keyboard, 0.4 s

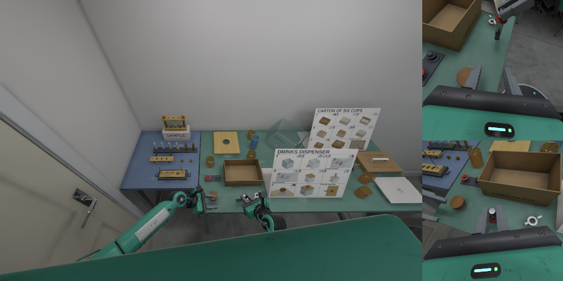R 170 791 300, -34 58 74, 91 -1 42, 14. L 17 819 281, 81 57 14, 17 0 -98, 44. Base. Camera 897, 0 76 65, 100 0 0

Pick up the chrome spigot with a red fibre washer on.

R> a13 r13 w12 i4 q6 j7 x14 L> d7 r30 w17 k3 e4 l8
